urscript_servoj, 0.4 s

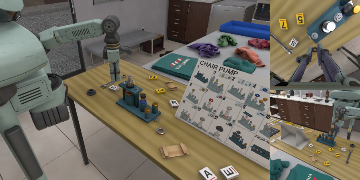R joints -77 107 65 121 63 101 -12, 580 76 154, 0 0 -100, -62 -78 0, 15. Torso joints 578. Base. Camera 83 -575 598, 58 61 -54, 71 -70 -2
servoj([-1.3469, 1.8618, 1.1399, 2.1126, 1.0914, 1.7700, -0.2078])
rq_move(222)
set_torso([0.578])
set_base([0.000, 0.000, 0.0000])

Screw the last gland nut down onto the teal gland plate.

servoj([-1.2840, 1.8613, 1.1267, 2.0586, 1.0960, 1.7990, 0.0722])
rq_move(230)
